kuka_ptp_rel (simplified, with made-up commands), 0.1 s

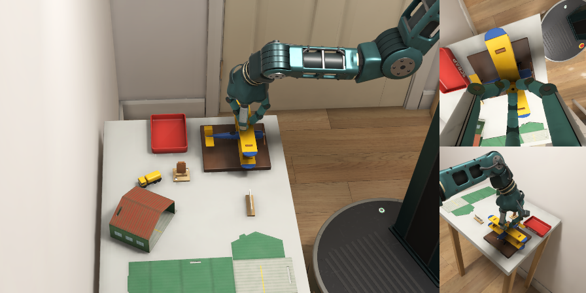R joints 22 17 79 -30 -70 -129, 469 -215 100, -1 1 -100, -35 94 1, 13, tips 0 -15 151, 13 8 151, -13 7 151. Torso joints 822. Base. Camera 1143 824 1362, -34 -58 -74, -88 47 4

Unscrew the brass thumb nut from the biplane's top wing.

PTP_REL {A1 1.78, A2 -0.64, A3 0.90, A4 7.77, A5 2.92, A6 -13.08}
GRIP(0.2)
SET_thumb({thumb_x 0.0, thumb_y 1.0, thumb_z -1.0})
SET_index({index_x -1.2, index_y -0.1, index_z -1.0})
SET_middle({middle_x 0.9, middle_y -1.0, middle_z -1.0})
